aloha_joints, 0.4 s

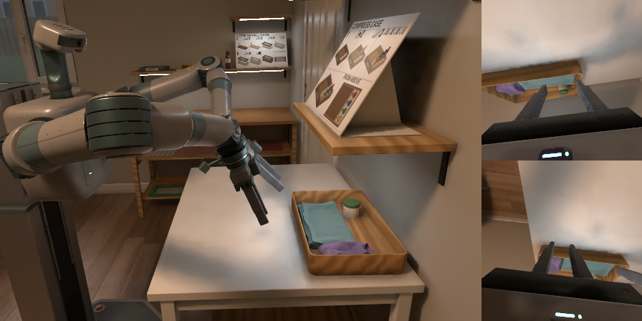R joints 112 38 -115 113 -101 67 -103, 650 -186 136, 37 0 -93, 0 100 0, 39. L joints 110 17 -121 110 52 -67 109, 711 49 135, 70 1 -72, -2 100 0, 76. Torso joints 634. Base. Camera 626 -1026 594, -4 94 -33, 100 3 -3
[1.929, 0.302, -2.111, 1.927, 0.911, -1.167, 1.894, 0.60, 1.949, 0.663, -2.005, 1.972, -1.758, 1.167, -1.795, 0.30, 0.634, 0.000, 0.000, 0.000]

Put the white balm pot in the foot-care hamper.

[1.932, 0.304, -2.110, 1.953, 0.908, -1.182, 1.912, 0.60, 1.948, 0.663, -2.006, 1.972, -1.759, 1.167, -1.795, 0.30, 0.634, 0.000, 0.000, 0.000]
